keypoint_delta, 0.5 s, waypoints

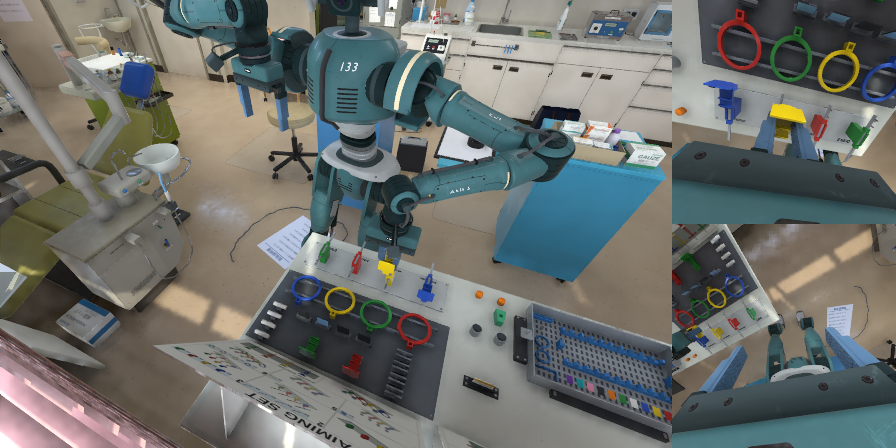R -164 305 680, 0 100 0, -78 0 63, 110. L 124 576 472, 0 100 0, -92 0 40, 21. Base. Camera 1533, 0 69 73, 100 0 0

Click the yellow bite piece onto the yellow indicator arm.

R500500500 L506546504519500492481500508 B499500500
